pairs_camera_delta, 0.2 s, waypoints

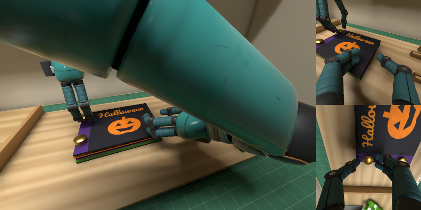R -196 16 342, 1 87 49, 45 43 -78, 34, tips 0 -29 146, 12 22 146, -12 23 146. L -1 29 330, -67 -1 75, 70 -35 62, 38, tips 0 28 146, 12 -27 147, -12 -27 146. Base. Head -19 30. Camera 246, 0 -87 -50

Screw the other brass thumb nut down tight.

R: position x=-1 y=+0 z=+0 rotation rx=+0.0 ry=-21.9 rz=-12.1 grip=-3 thumb thumb_x=+0 thumb_y=+3 thumb_z=+0 index index_x=+0 index_y=+0 index_z=+0 middle middle_x=+0 middle_y=+0 middle_z=+0 | L: position x=+0 y=+4 z=+1 rotation rx=-0.2 ry=+0.3 rz=-0.5 grip=+2 thumb thumb_x=+0 thumb_y=+0 thumb_z=+0 index index_x=+0 index_y=+0 index_z=+0 middle middle_x=+0 middle_y=-2 middle_z=+1 | base forward=+0 left=+0 turn_left=+0.0
